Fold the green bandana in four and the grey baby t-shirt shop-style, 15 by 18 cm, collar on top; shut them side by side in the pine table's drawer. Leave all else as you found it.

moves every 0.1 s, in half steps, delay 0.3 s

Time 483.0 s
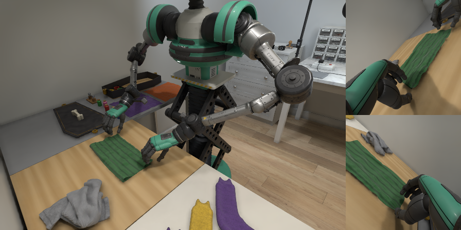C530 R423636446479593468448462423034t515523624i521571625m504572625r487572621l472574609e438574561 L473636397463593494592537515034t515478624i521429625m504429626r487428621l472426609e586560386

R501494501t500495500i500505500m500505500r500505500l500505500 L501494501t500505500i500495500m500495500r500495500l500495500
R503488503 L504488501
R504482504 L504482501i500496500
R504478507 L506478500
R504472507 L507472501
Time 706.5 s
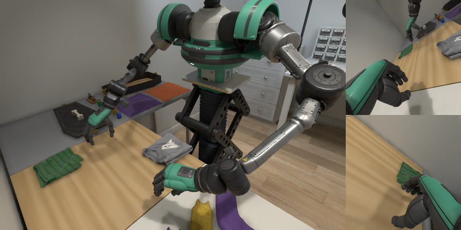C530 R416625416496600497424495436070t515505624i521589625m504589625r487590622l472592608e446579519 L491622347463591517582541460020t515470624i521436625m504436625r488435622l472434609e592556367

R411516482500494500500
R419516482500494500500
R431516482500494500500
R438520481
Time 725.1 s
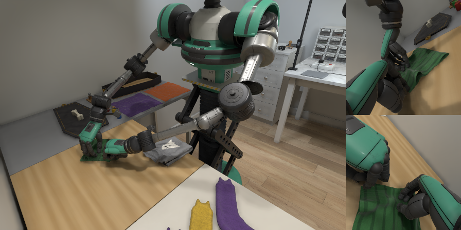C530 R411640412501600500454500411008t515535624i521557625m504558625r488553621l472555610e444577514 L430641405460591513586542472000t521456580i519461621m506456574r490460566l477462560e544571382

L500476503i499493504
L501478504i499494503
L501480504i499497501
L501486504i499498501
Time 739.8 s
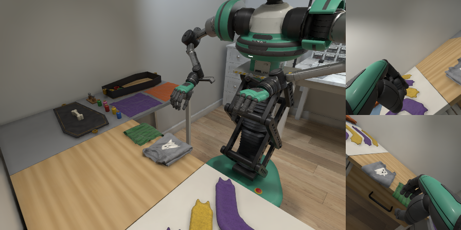C530 R506620471474591467443458429036t515521624i521572625m504572625r488573622l472575609e526557584 L550593397452582468568558545000t521456580i517453624m506456574r490460566l477462560e656534381

hold
hold
hold
hold
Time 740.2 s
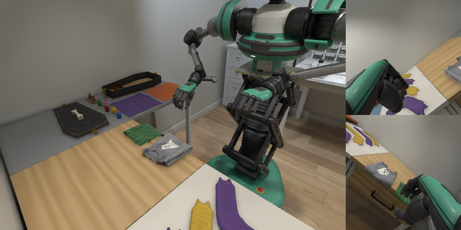C530 R508620472474591467443458429036t515521624i521572625m504572625r488573622l472575609e528557585 L551594398452582468568558545000t521456580i517453624m506456574r490460566l477462560e658534382

hold
hold
R497512497497500503500
R497524497492500506500
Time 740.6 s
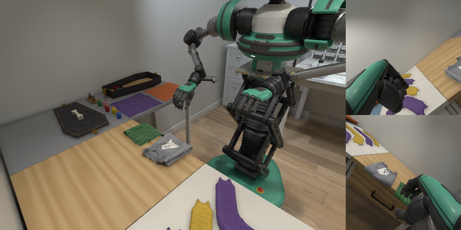C530 R508620472474591467443458429036t515521624i521572625m504572625r488573622l472575609e528557585 L552594398452582468568558545000t521456580i517453624m506456574r490460566l477462560e658534382

R494542494487500510500
R491552492483498514500
R488566489478498517500
R484572488476498519500e584584479
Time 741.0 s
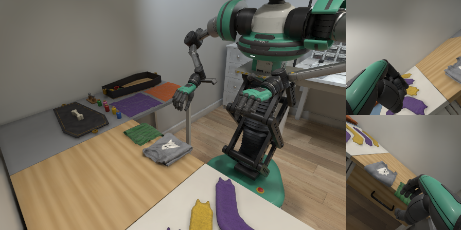C530 R507623471472589465444455430036t515521624i521572625m504572625r488573622l472575609e530560585 L551594397452582468568558545000t521456580i517453624m506456574r490460566l477462560e658534382

R483576486476498519500e566576463
R481570482476498519500e530560451
R477566478479500516500
R474560475483502514500
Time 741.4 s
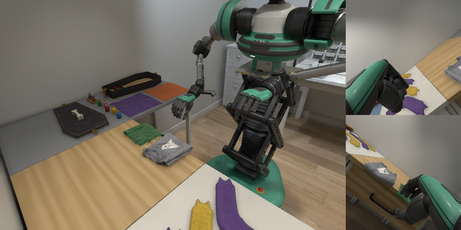C530 R504634468463580453450440437036t515521624i521572625m504572625r488573622l472575609e545575583 L551594398452582468568558545000t521456580i517453624m506456574r490460566l477462560e658534382

R468556472486502512500
R467552474487502510500
R466546475489504509500
R468540478492504506500
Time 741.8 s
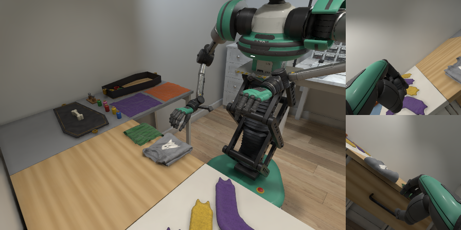C530 R499648464454568442458426447036t515521624i521572625m504572625r488573622l472575609e547586573 L551594398452582468568558545000t521456580i517453624m506456574r490460566l477462560e658534382

R476528482494502506500
R481518488496502504500
R490510493
hold
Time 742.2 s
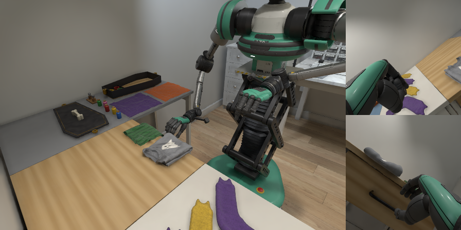C530 R493657458449560438462420454036t515521624i521572625m504572625r488573622l472575609e544592559 L551594398452582468568558545000t521456580i517453624m506456574r490460566l477462560e658534382

hold
hold
hold
R499502499r500499500l500499500
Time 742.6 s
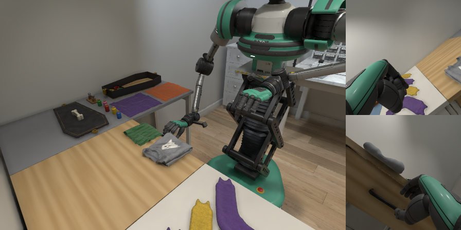C530 R490660456448557437463418456036t515521624i521572625m504572625r488573622l472575609e544593553 L551594398452582468568558545000t521456580i517453624m506456574r490460566l477462560e658534382

R496504496t500505500i500498500m500499500
R494508492t500501500i500499500
R493510487t500504500i500498500
R490512485t500499500i500501500
R488514483
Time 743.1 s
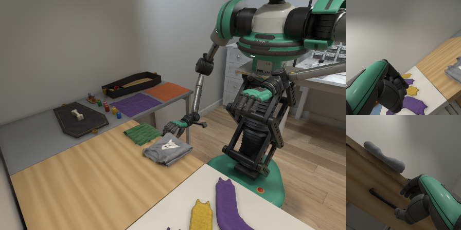C530 R490660456448558437463418456033t515523624i521571625m504572625r488572622l472574609e544593553 L551594398452582468568558545000t521456580i517453624m506456574r490460566l477462560e658534382

R487516482500502500500t500498500
R488518480
R487516482
R488516483
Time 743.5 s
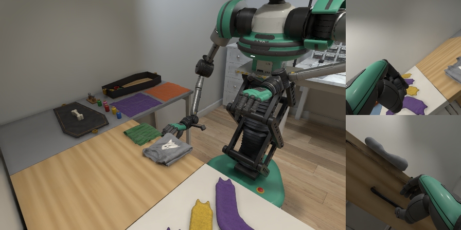C530 R488663453448557437463418456033t515523624i521571625m504571625r488572622l472574609e543594547 L551594398452582468568558545000t521456580i517453624m506456574r490460566l477462560e658534382

R490514485
R490512487
R493508490500502500500
R496506493
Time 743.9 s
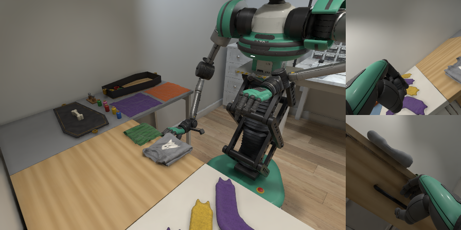C530 R485666449447557437463418456034t515522624i521572625m504571625r488572622l472574609e543595539 L551594398452582468568558545000t521456580i517453624m506456574r490460566l477462560e658534382

R497502494
hold
hold
hold
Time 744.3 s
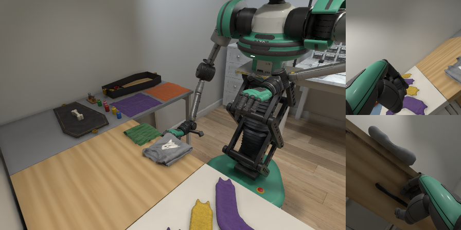C530 R484668447446557438463418457034t515522624i521572625m504571625r488572622l472574609e542596533 L551594398452582468568558545000t521456580i517453624m506456574r490460566l477462560e658534382

Rt500504500i500495500m500496500r500495500l500494500
hold
Rt500504500i500495500m500496500r500495500l501495500
Rt500504500i500495500m500496500r500495500l501495500
Ri500495500m500496500r500495500l500495500
Rt500504500i500495500m500496500r500495500l500495500
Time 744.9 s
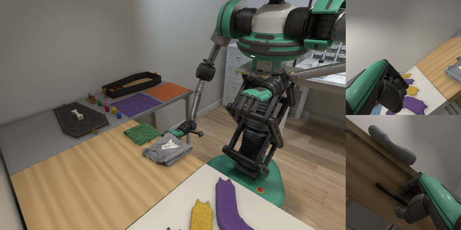C530 R484668447446557438462418457028t515525624i521568625m504568625r488568622l472569609e542596533 L551594398452582468568558545000t521456580i517453624m506456574r490460566l477462560e658534382

Rt500504500i500495500m500496500r500495500l500495500
Rt500504500i500495500m500496500r500495500l500495500
Rt500504500i500495500m500496500r500495500l500495500
Rt500504500i500495500m500496500r500495500l500495500
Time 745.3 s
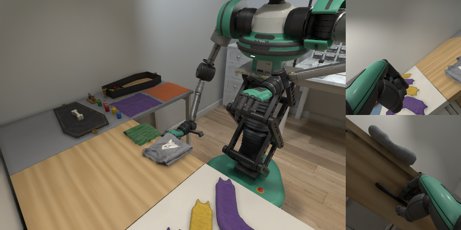C530 R484668447446557438462418457019t515529624i521562625m504564625r488562622l472563609e542596533 L551594398452582468568558545000t521456580i517453624m506456574r490460566l477462560e658534382

Rt500504500i501500500m500495500r500495500l500495500
Rt500504500m500495500r500499500l500496500
Rt500499500m500495500
Rt501512496i499490497m500498498r500497499
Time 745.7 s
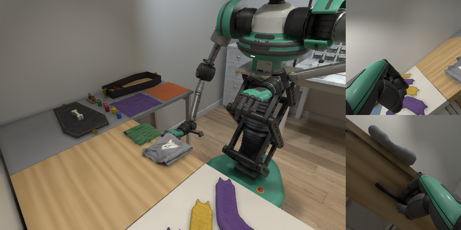C530 R484668447446557438462418457009t515534624i521558626m504559625r488556622l472557609e542596533 L551594398452582468568558545000t521456580i517453624m506456574r490460566l477462560e658534382

Rt502525489i498484494m500494496r501495498
Rt504534483i498480491m500491494r501494497
Rr501494497
Rt504532484
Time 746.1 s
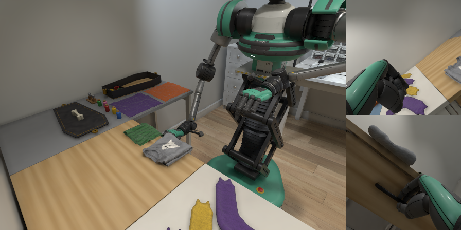C530 R484668447446557438463418457006t516536624i521557626m504556625r487555622l472553609e542596533 L552594398452582468568558545000t521456580i517453624m506456574r490460566l477462560e658534382

Ri503480492m501491496r501495498
hold
hold
R503500500
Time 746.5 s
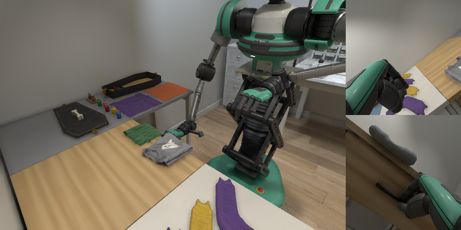C530 R484668447447557438463418456004t515537624i517556625m504556625r487555622l472553609e542596532 L551594397452582468568558545000t521456580i517453624m506456574r490460566l477462560e658534382

R504500501
R506500503
R509500505
R513500510
R517500514t502531485i496480491
R520500517
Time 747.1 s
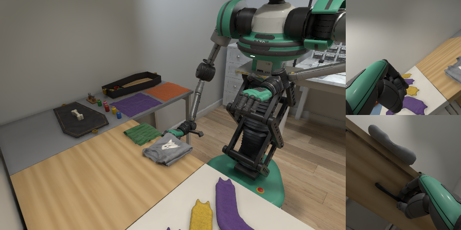C530 R483668447446557438463418457004t516537624i524556626m504556625r488556622l472553609e542596533 L551594397452582468568558545000t521456580i517453624m506456574r490460566l477462560e658534382

R522500518
R523500522501500499500
R527498526
R530500529
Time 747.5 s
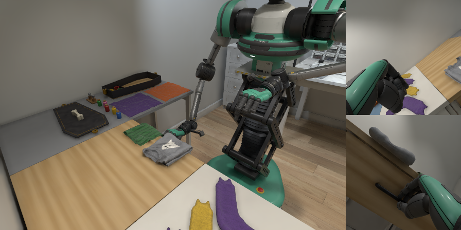C530 R485668448446557438462418457004t516538624i521557626m504557625r488556622l472553609e543596535 L551594397452582468568557545000t521456580i517453624m506456574r490460566l477462560e658534382

R533500532501500499500
R535500533
R539500535
R542500537t503530485i499479490m501489494e521498545
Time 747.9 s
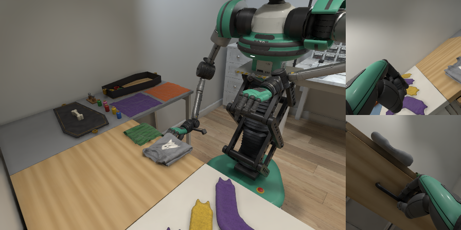C530 R489668452447558438462418456004t516538624i521557626m504557625r488556622l472553609e544596542 L551594397452582468568557545000t521456580i517453624m506456574r490460566l477462560e658534382

R543500542501498499500e524496548
R546500544e522494549
R549500547501500499500
R552500550
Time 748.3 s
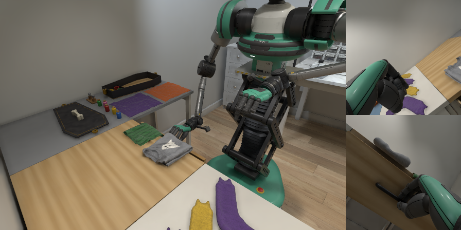C530 R495668458447559439462419456004t515538624i520557626m504557625r488556622l472553609e547596549 L551594397452582468568557545000t521456580i517453624m506456574r490460566l477462560e658534382

R553500551
R550500549
R548500546501500499500i503478490
R539500537
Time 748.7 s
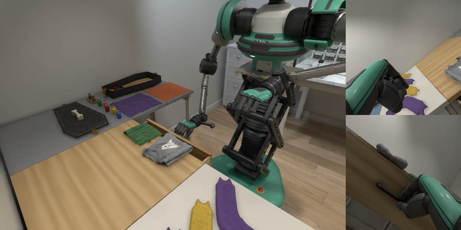C530 R504668466447559439461420455004t515538624i516557626m505557625r488556622l472553609e551594558 L551594397452582468568557545000t521456580i517453624m506456574r490460566l477462560e658534382

R532500528t502529486
R520500517i499479491
hold
hold
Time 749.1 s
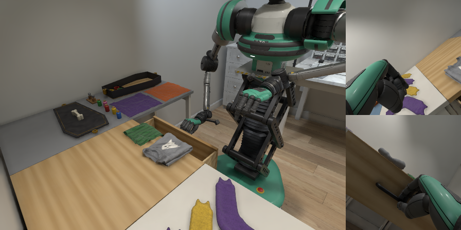C530 R511668474447560440461420454004t516538624i520557626m505556625r488556622l472553609e553592565 L551594397452582468568558545000t521456580i517453624m506456574r490460566l477462560e658534382

Ri495481491r500495498
hold
R511500508i498479490
R517500517i504477490
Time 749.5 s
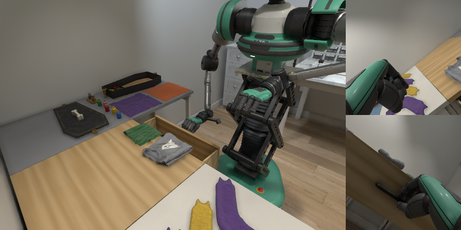C530 R513668476447560440461420455004t516538624i525557626m505556625r488556622l472553609e554592566 L551594397452582468568558545000t521456580i517453624m506456574r490460566l477462560e658534382

R525500524501500499500
R526500525i501478490
R526500525501500499500
R526500525
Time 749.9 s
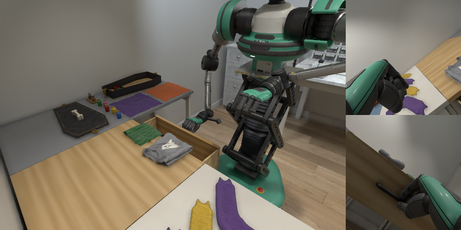C530 R514668477448560440461420455004t515538624i519557626m505557625r487556622l472553609e554592566 L551594397452582468568557545000t521456580i517453624m506456574r490460566l477462560e658534382

R526500525
R526500525501498499500
R527500526
R527500526503500497500
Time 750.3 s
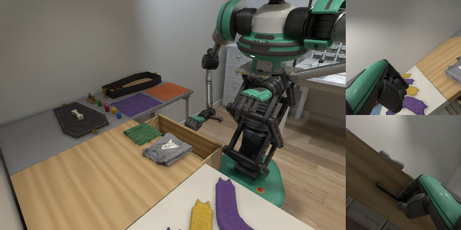C530 R518668480448561440460420454004t515538624i520557626m505556625r487556622l472553609e555591569 L551594397452582468568558545000t521456580i517453624m506456574r490460566l477462560e658534382

R525500526
R525500526
R520500522
R514500517
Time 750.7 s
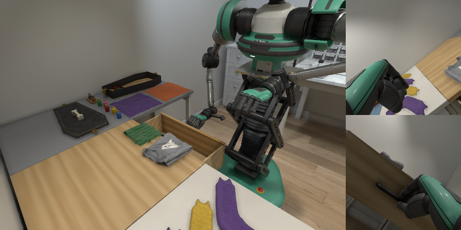C530 R521668484448561440460421453004t516538624i520557626m505556625r487556622l472553609e556589572 L551594397452582468568558545000t521456580i517453624m506456574r490460566l477462560e658534382

hold
hold
hold
R510500513501500499500
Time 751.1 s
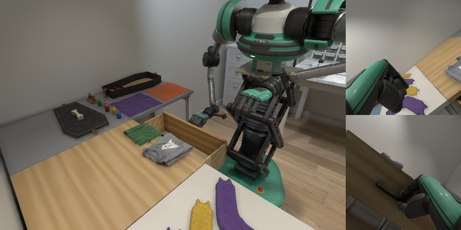C530 R524668487449562441459422453004t516538624i520557626m505556625r487556622l472553609e557588574 L551594397452582468568558545000t521456580i517453624m506456574r490460566l477462560e658534382

R514500517
R519500521
R519500521
R519500521501500499500
R519500521
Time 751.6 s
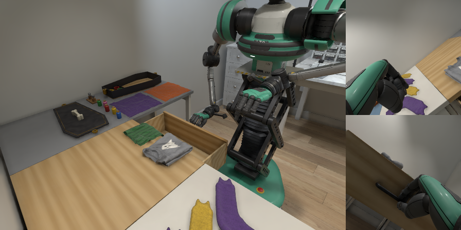C530 R525668488449562441459422453004t516538624i520557626m505556625r487556622l472553609e557588575 L551594397452582468568558545000t521456580i517453624m506456574r490460566l477462560e658534382

R519500521
R519500521501500499500
R519500521
R519500521t501528487e512492514
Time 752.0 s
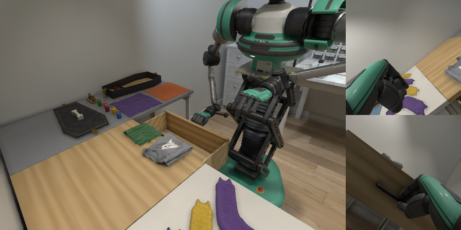C530 R528668491449563441459422453004t516538624i520557626m505556625r487556622l472553609e558587576 L551594397452582468568558545000t521456580i517453624m506456574r490460566l477462560e658534382

R519500521501500499500e513492512
R517500519
R513500515
hold
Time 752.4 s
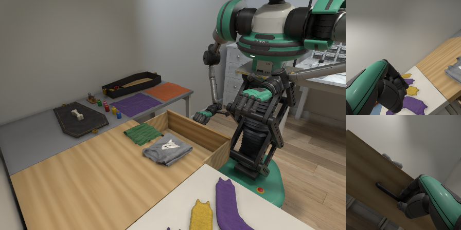C530 R531668494449563441459422452004t516538624i520557626m505556625r487556622l472553609e559586578 L551594397452582468568558545000t521456580i517453624m506456574r490460566l477462560e658534382

hold
hold
R503500503
R497500497t500521491i500483493m500491495r500496498
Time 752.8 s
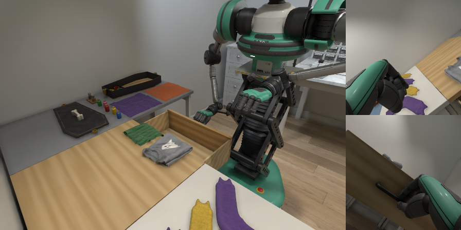C530 R532668495449563441458423452004t516538624i520557626m505557625r487556622l472553609e560585578 L551594397452582468568557545000t521456580i517453624m506456574r490460566l477462560e658534382

R496500496t500508498i500494498m500497499r500499500
Rt500500499i500501500m500501500r500501500l500501500
Rt500500499i500502500m500502500r500502500l500502500
Rt500499499i500502500m500503500r500503500l500503500
Rt500499500i500503500m500503500r500503500l500503500
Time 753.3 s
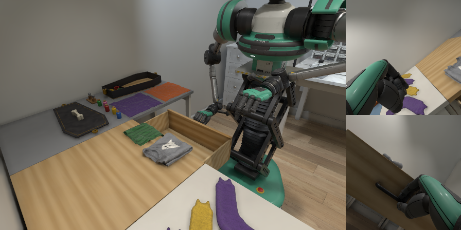C530 R532668494450564442458423452005t516536624i520557626m505557625r487556622l472553609e560585578 L552594398452582468568558545000t521456580i517453624m506456574r490460566l477462560e658534382

Rt500495500i500506500m500505500r500507500l500507500
Rt499489500i500510499m500510500r500510500l500513500
Rt499487500i500510499m499510500r500510500
Rt500492501i501507500r500508500l500510500
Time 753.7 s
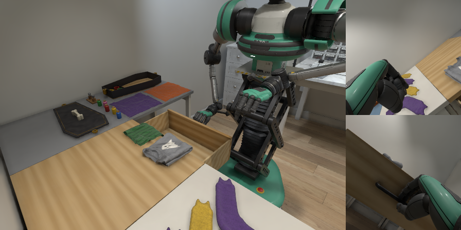C530 R531668494450564442458423452011t516534624i520560626m505560625r487559622l472557609e560586578 L551594398452582468568558545000t521456580i517453624m506456574r490460566l477462560e658534382

Rl500507500
hold
hold
hold
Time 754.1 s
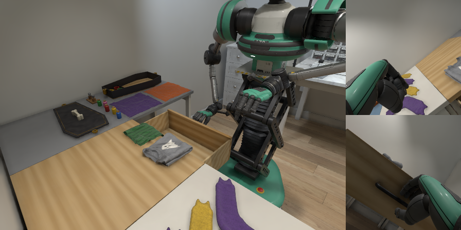C530 R531668494450564442458423452034t515522624i521571625m504571625r487571622l472571609e560586578 L551594398452582468568558545000t521456580i517453624m506456574r490460566l477462560e658534382

R503500506t500499500i500501500m500501500r500501500l500501500
R507498510
R510494515
R513488518
R515482520
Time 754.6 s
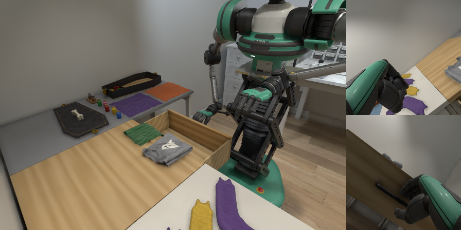C530 R531668495450564442458423452035t515522625i521572626m504572625r487573622l472574609e560586578 L551594398452582468568558545000t521456580i517453624m506456574r490460566l477462560e658534382

R513476521t500498500i500502500m500502500r500502500l501502500
R509468517501500499500t500496500i500504500m500504500r500504500l501504500
R506462514
R500450511501500499500
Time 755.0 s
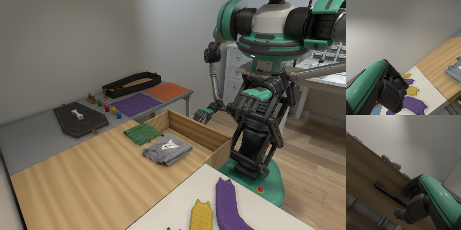C530 R534666498450564442458423452036t515521625i521573626m504572625r487573622l472575609e560583581 L551594398452582468568558545000t521456580i517453624m506456574r490460566l477462560e658534382

R493438513501500499500
R486430514
R479426513503500497500t500498500i500501500m500502500r500501500l500502500
R470428508t500497500i500503500m500504500r500503500l500504500
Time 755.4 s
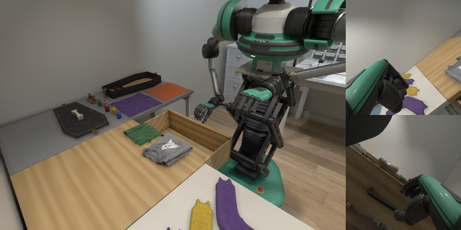C530 R535657501451565443457424451044t515518625i521576626m504576625r487577622l473578609e558577587 L552594398452582468568558545000t521456580i517453624m506456574r490460566l477462560e658534382

R458430498504502499500
R437436484503504500500
R424444472503506497500
R419462463501506499500e469484492
